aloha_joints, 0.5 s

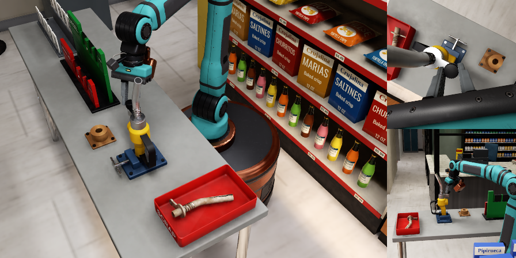R joints -48 -12 105 4 68 168, 418 411 1036, 18 28 -94, 85 -53 0, 26. Camera 415 1374 1789, -14 -72 -68, -98 20 -1
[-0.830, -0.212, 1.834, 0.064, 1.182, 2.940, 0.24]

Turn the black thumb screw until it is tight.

[-0.745, -0.172, 1.798, 0.275, 1.299, 2.204, 0.34]
